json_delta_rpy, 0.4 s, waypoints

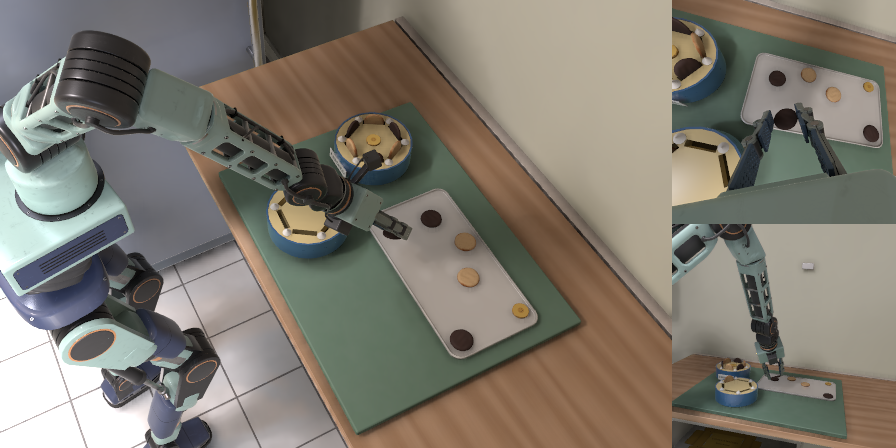R 472 -367 96, 59 -14 -80, 18 -93 30, 40. Camera -89 -897 1180, 36 45 -82, 79 -62 1

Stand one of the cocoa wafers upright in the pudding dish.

{"arm": {"position": {"x": -28.1, "y": 61.5, "z": 31.9}, "rotation": {"roll": -12.4, "pitch": 20.7, "yaw": 18.0}, "grip": 0.28}}
